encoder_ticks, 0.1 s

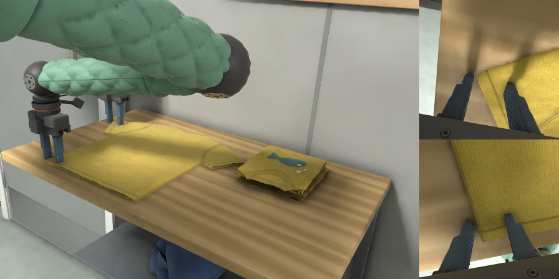R joints 71 8 -102 102 68 -82 98, 553 207 833, 0 -4 -100, 1 -100 4, 40. L joints 91 39 -123 83 97 -56 41, 860 301 834, 0 -4 -100, 0 -100 4, 40. Torso joints 781. Base. Camera -14 -658 1283, 78 51 -37, 56 -82 5
2855,2133,884,3207,2820,1112,3162,40,3081,2494,644,2989,3150,1413,2517,40,781,0,0,2048

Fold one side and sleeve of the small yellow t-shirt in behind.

2858,2137,878,3210,2822,1118,3163,37,3082,2488,642,2989,3146,1411,2525,37,782,0,0,2048
